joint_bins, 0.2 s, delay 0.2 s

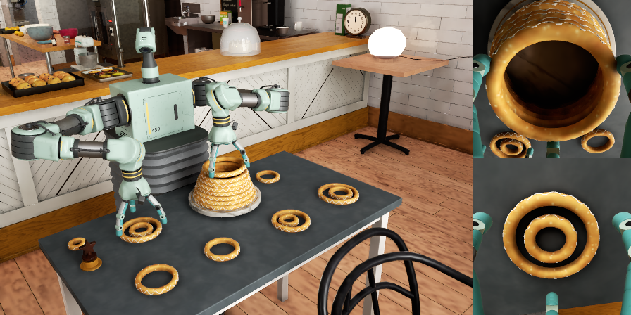R joints 102 60 -108 123 -119 96 -14, 404 -288 43, 0 0 -100, -68 -74 0, 142, tips 0 -80 146, 70 40 146, -69 40 147. L joints 92 20 -77 110 -129 129 98, 419 41 139, 0 1 -100, 61 79 0, 142, tips 0 82 146, 70 -39 146, -70 -38 147. Torso joints 269. Base. Camera 1534 -763 759, -73 56 -40, 62 78 -3

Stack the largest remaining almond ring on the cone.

128 127 128 128 128 128 129 255 128 128 128 128 128 128 128 128 128 128 129 128 128 128 128 128 234 128 128 128 129 128 128 128 128 128 128 128 128 128
